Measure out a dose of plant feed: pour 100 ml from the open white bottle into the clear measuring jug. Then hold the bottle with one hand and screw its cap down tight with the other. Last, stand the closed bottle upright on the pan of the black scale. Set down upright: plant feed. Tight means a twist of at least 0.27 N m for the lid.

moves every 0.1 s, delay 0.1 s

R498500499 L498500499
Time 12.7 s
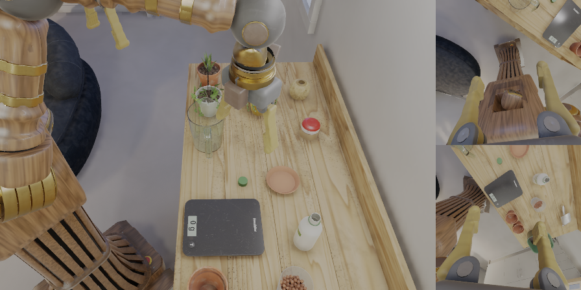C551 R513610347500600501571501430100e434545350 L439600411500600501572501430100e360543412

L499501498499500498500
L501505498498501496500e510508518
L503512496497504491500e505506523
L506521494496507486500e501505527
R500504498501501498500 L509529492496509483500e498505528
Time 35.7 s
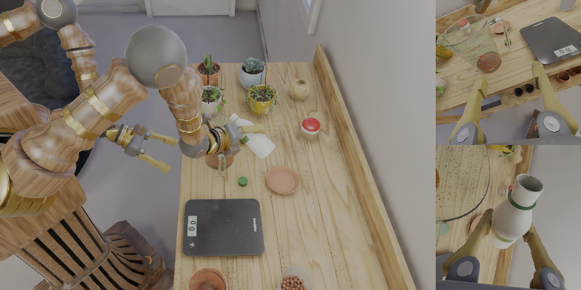C551 R526671398573545551555417494052e472572349 L467688393586550489487500401085e398597434

R503493493517509513500
R500484493517508514500
R491468492514504514500
R482455490512499514500e493476455
R472456488510495515500e491477447 L500498496499501498500e497511512
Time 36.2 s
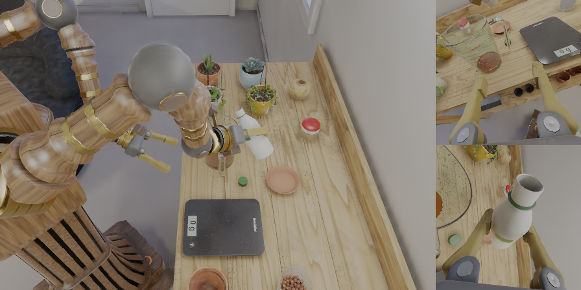C551 R526665396570547554568433470052e476571335 L467688393586550489487500401085e398597434

R465466486510492516500 L501498494499502496500e496519517
R461480485510490517500 L505497491497505491500e493532527
R460490485510489518500 L508496489497508488500e490541532
R459497484511489518500 L510495487496509485500e488548533
R459502483511489518500 L510494487496510484500e488547528
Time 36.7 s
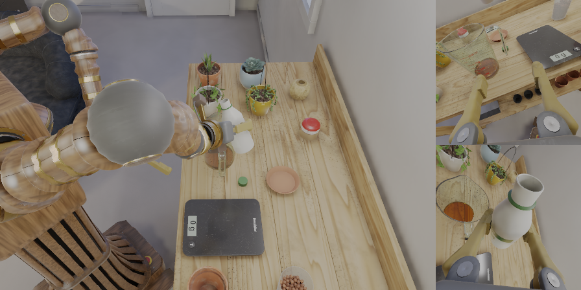C551 R512654391551552568585457470052e472564307 L469687390589541482481499402085e397604439

R459507482511489518500 L510494486496510483500
R460512482510489518500 L509494486496510483500
R460520481510489518500 L509494486496509484500
R461530482509490517500e510563466 L508495487496508485500
R466540483507492514500e511569475 L506496490497507489500
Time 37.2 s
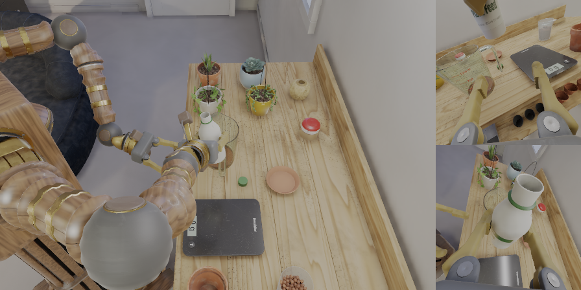C551 R495659385525550583597485480052e472581280 L473685385593518468467499405085e394620446

R474545485505494511500e510567484 L503497493498505492500
R482539487504496507500e507558488
R489527488502498504500e505540496
R493515488501499502500e504521500
Re503511501 L499498498
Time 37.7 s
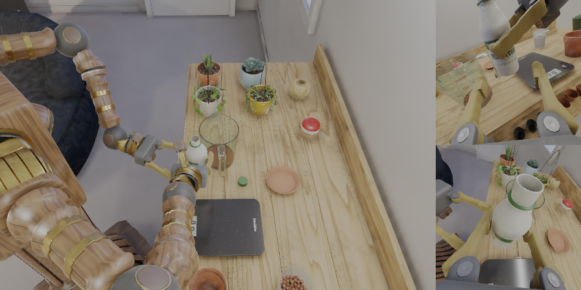C551 R486675383513546588599499486052e473605270 L475685383592509462462500407085e393625446

hold
hold
hold
hold
hold
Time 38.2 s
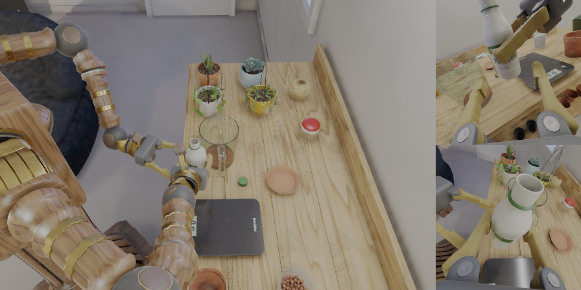C551 R486676383513546588599499486052e474607270 L475685383592509462462500407085e393625446

hold
R500497490
hold
hold
hold
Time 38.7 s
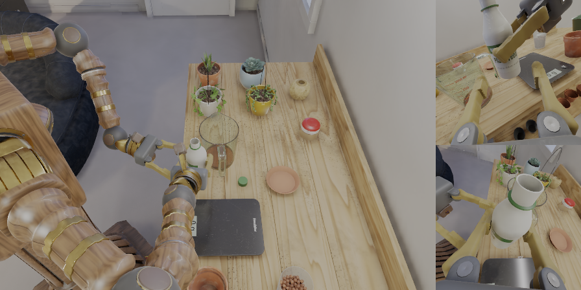C551 R486676383513546588599499486052e474606270 L475685383592509462462500407085e393625446

L505499496499500499497
L513499493499500499494
L522500489
L528500487
L528500486e505517485
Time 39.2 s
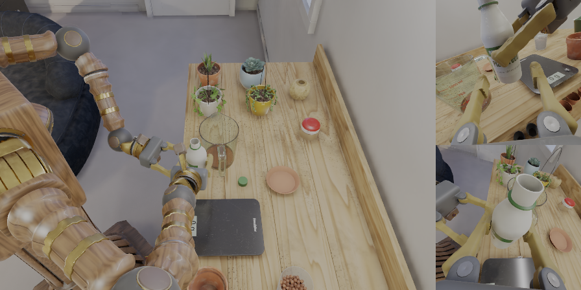C551 R486676383513546588599499486052e474606270 L480685381592508462462500407079e394627444

L524500488500500500497e502521489
L517500491e499520493
L511499494
hold
L501499497
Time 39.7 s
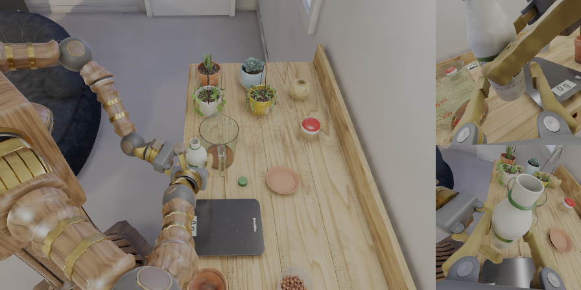C551 R486676383513546588599499486052e474606270 L489685378592508462462500407076e396632438

hold
L498498498500500500470
hold
R499497490
hold
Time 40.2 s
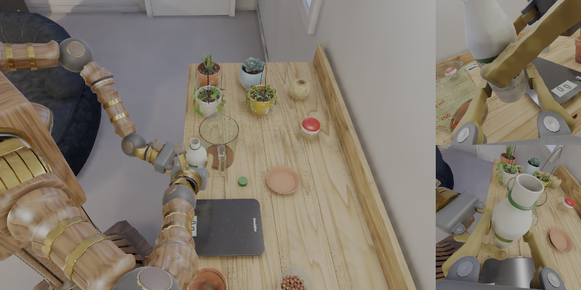C551 R486676383512546588599499486052e474607270 L489686378592509463462500407053e396632438

hold
hold
L498498498500501500494
hold
hold
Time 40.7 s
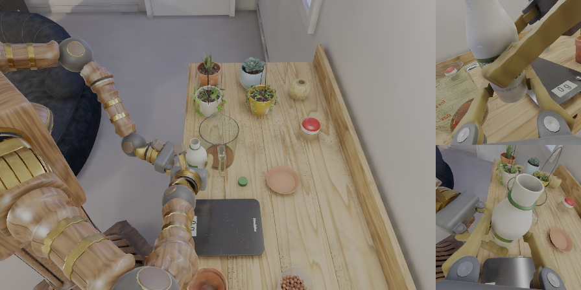C551 R486676382513546588599500486052e474606269 L489685377592509462462500407051e396632438

hold
hold
hold
hold
hold
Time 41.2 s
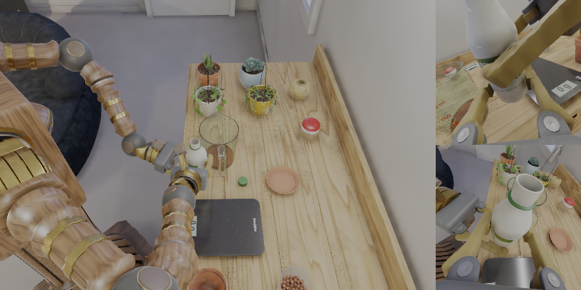C551 R486676382513546588599500486052e474606269 L489686377592509462462500408051e396632438

L497498498
hold
hold
hold
R499498491500499500524
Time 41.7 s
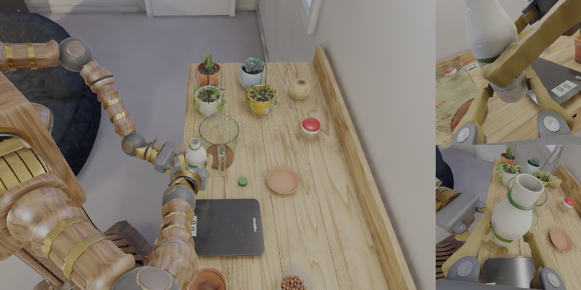C551 R486676382513546588599500486052e474606269 L489685377592509462462500408051e396632438

hold
L498498498500500499500
hold
hold
hold
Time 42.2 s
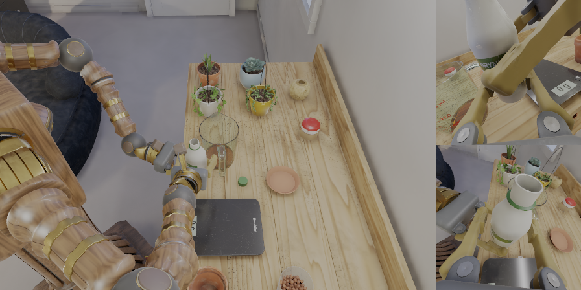C551 R486676382512546588599500487076e473607269 L489686377592508462462500408050e396632438

R499496488500500499500e502500503
R499493483e502486506
R498489475e500469509
R496485468501499500500e498454514
R495483463500499501497e496445521
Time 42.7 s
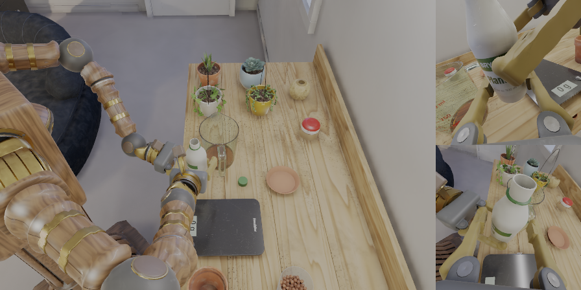C551 R486674378513546588599499486076e473600270 L489686377592508462462500408050e396632438

R502486464496502503500e496445529
R512492467490506506496e496450536
R521500474485509508500e500459542
R527505479483510509500e503467547
R529508483482511509500e506473552
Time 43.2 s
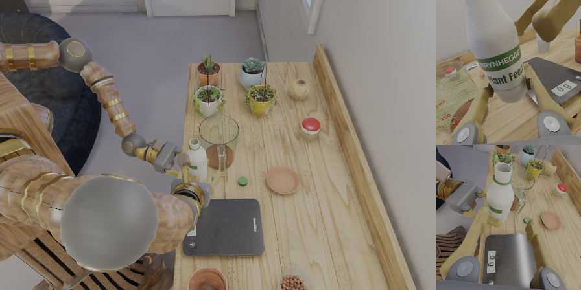C551 R490670365515556581598504479072e469574282 L489686377592508462462500408050e396632438

R529509484481511509497e507478556
R529509485481511509500e506482556
R529508485481512510500e506487558
R529508486481512509500
R529508488481512509496
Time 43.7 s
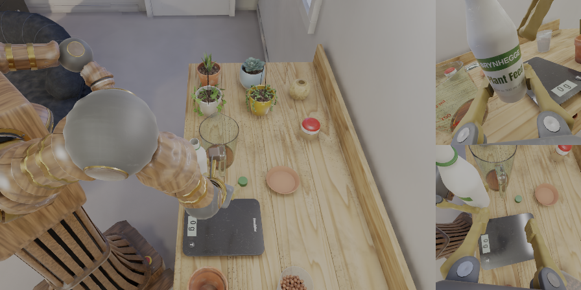C551 R503674359517578561592510462069e468562301 L489686377592508462462500408050e396632438

R528509494481512509500
R527510501481512509500
R523512516481512509500
R520514531482512509496
R514515547484511508500
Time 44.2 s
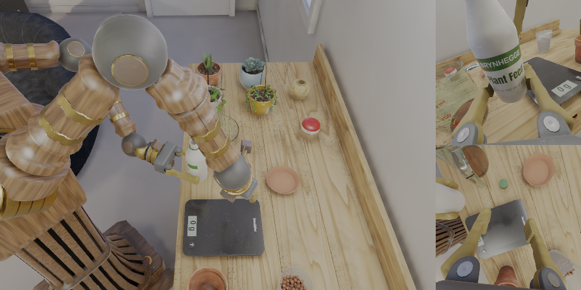C551 R515679359513593535583509445063e468560334 L489686377592508462462500408050e396632438

R510516556485510507500
R506521557486509506500e481563584
R504528551486509506495
R502536536487509506500
R500541519488508506500
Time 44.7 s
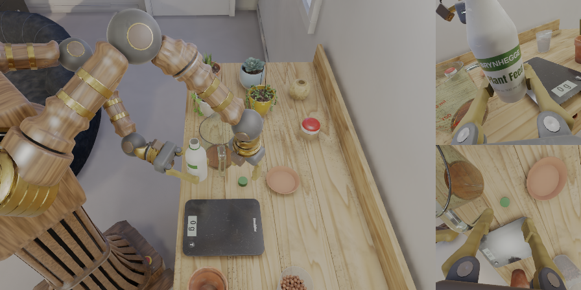C551 R520688382505599512574504433056e459578372 L489685377592508462462500408050e396632438

R499536506491507505500
R498527499494505503500
R499514498497503501500
R498506498
hold
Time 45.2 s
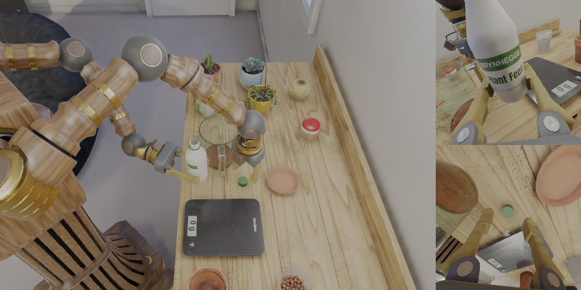C551 R520700385499600500568501427056e459595381 L489686377592508462462500408050e396632438

hold
hold
hold
hold
hold
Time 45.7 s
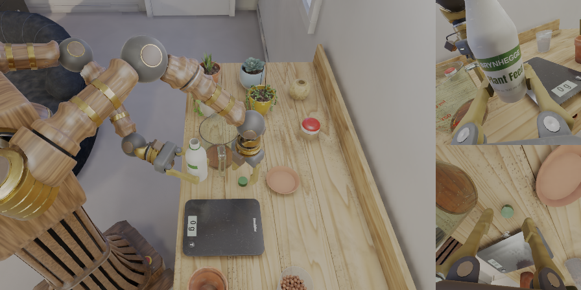C551 R520701385500600500568501427056e459596381 L489686377592508462462500408050e396632438

R499499499
hold
hold
hold
R498503499500500500497
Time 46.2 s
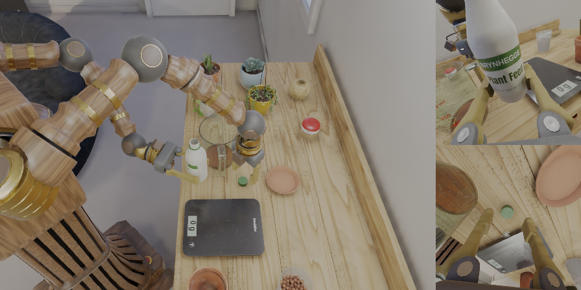C551 R520701385500600500568501427056e459596381 L489686377592508462462500408050e396632438

R498509498500500500494
R497515498
R497519498500500499497
R497520498
R497519498
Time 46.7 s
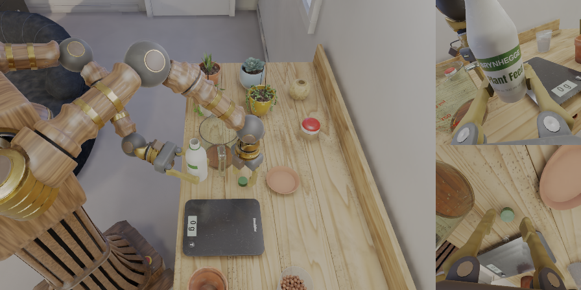C551 R520706385500600500568500427047e460599382 L489686377592508462462500408050e396632438

R497515498501500500500e509525497
R497510498e510521496
R498505499
hold
hold
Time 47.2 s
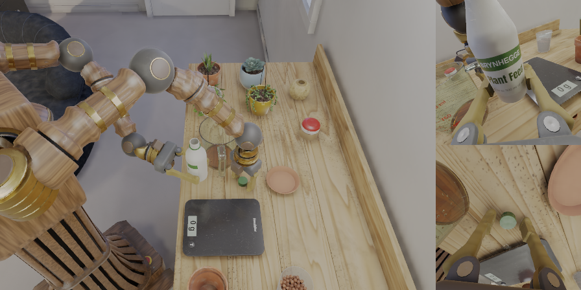C551 R519711385500600500568500427047e462603381 L489685377592508462462500408050e396632438

R498499498500500500460
R498498498500500500460
R498498498500500500460
R499498498501500500466
R499499498
